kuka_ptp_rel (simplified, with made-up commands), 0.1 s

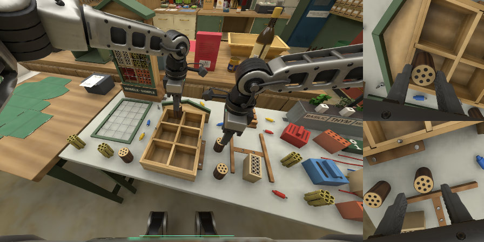R joints 107 44 -112 123 -85 75 2, 357 -148 104, 0 0 -100, 96 -27 0, 52. L joints 108 8 -116 77 -66 72 -38, 489 15 124, 0 0 -100, -99 15 0, 35. Torso joints 392. Base. Head 0 49. Camera 118 0 443, 66 0 -75, 0 -100 0

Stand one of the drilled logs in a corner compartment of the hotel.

R: PTP_REL {A1 -0.79, A2 -0.18, A3 -0.39, A4 -0.26, A5 -0.93, A6 -0.54, A7 0.10}
L: PTP_REL {A1 -0.68, A2 -0.09, A3 -0.33, A4 0.08, A5 -0.53, A6 -0.70, A7 0.22}
L: GRIP(27.1)
